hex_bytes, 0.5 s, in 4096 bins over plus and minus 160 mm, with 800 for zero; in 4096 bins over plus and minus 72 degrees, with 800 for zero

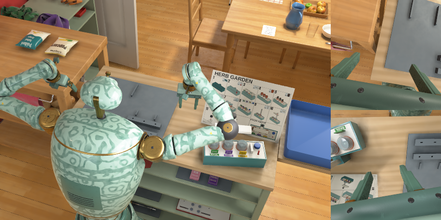R 127 1136 1140, -1 100 0, -99 -1 10, 60. L -492 1164 1292, 14 90 41, 95 -1 -31, 110. Base. Camera 1391, 1 72 70, 100 -2 0

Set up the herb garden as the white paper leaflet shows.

done
